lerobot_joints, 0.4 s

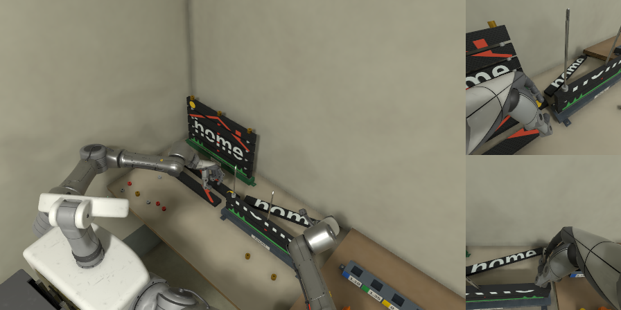R joints 41 92 -44 122 57 -49 95, 641 -399 274, 23 44 -87, 89 -46 0, 4, tips 17 36 122, 18 66 124, 7 47 73, -11 45 65. L joints 59 50 -60 108 61 -52 60, 672 67 163, -16 -38 -91, -94 34 2, 15, tips 16 -29 123, 17 -73 124, 7 -47 80, -11 -43 71. Torso joints 702. Base. Camera -131 -519 1270, 62 39 -68, 56 -83 4
{"right_j1.pos": 41.1, "right_j2.pos": 91.5, "right_j3.pos": -43.8, "right_j4.pos": 121.9, "right_j5.pos": 57.4, "right_j6.pos": -48.7, "right_j7.pos": 94.7, "right_grip.pos": 4, "right_thumb_x.pos": 17.3, "right_thumb_y.pos": 36.0, "right_thumb_z.pos": 122.4, "right_index_x.pos": 18.4, "right_index_y.pos": 66.1, "right_index_z.pos": 123.7, "right_middle_x.pos": 7.0, "right_middle_y.pos": 47.0, "right_middle_z.pos": 73.3, "right_ring_x.pos": -10.8, "right_ring_y.pos": 45.0, "right_ring_z.pos": 65.2, "left_j1.pos": 59.1, "left_j2.pos": 50.1, "left_j3.pos": -59.9, "left_j4.pos": 108.4, "left_j5.pos": 60.7, "left_j6.pos": -52.5, "left_j7.pos": 59.9, "left_grip.pos": 14, "left_thumb_x.pos": 16.1, "left_thumb_y.pos": -28.9, "left_thumb_z.pos": 122.5, "left_index_x.pos": 17.4, "left_index_y.pos": -73.3, "left_index_z.pos": 124.0, "left_middle_x.pos": 7.0, "left_middle_y.pos": -46.8, "left_middle_z.pos": 79.7, "left_ring_x.pos": -11.0, "left_ring_y.pos": -43.4, "left_ring_z.pos": 71.0, "t1.pos": 702.0, "forward.pos": 0.0, "left.pos": 0.0, "turn_left.pos": 0.0}

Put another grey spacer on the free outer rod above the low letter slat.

{"right_j1.pos": 32.3, "right_j2.pos": 85.5, "right_j3.pos": -46.4, "right_j4.pos": 119.1, "right_j5.pos": 43.0, "right_j6.pos": -43.6, "right_j7.pos": 99.7, "right_grip.pos": 0, "right_thumb_x.pos": 16.2, "right_thumb_y.pos": 40.0, "right_thumb_z.pos": 121.4, "right_index_x.pos": 18.9, "right_index_y.pos": 62.9, "right_index_z.pos": 122.6, "right_middle_x.pos": 6.9, "right_middle_y.pos": 47.1, "right_middle_z.pos": 73.5, "right_ring_x.pos": -10.8, "right_ring_y.pos": 45.0, "right_ring_z.pos": 64.8, "left_j1.pos": 59.3, "left_j2.pos": 56.1, "left_j3.pos": -57.5, "left_j4.pos": 99.7, "left_j5.pos": 95.7, "left_j6.pos": -52.0, "left_j7.pos": 13.7, "left_grip.pos": 14, "left_thumb_x.pos": 15.8, "left_thumb_y.pos": -28.3, "left_thumb_z.pos": 122.5, "left_index_x.pos": 17.4, "left_index_y.pos": -73.2, "left_index_z.pos": 123.9, "left_middle_x.pos": 7.0, "left_middle_y.pos": -46.8, "left_middle_z.pos": 79.9, "left_ring_x.pos": -11.0, "left_ring_y.pos": -43.7, "left_ring_z.pos": 70.8, "t1.pos": 701.6, "forward.pos": 0.0, "left.pos": 0.1, "turn_left.pos": 0.0}
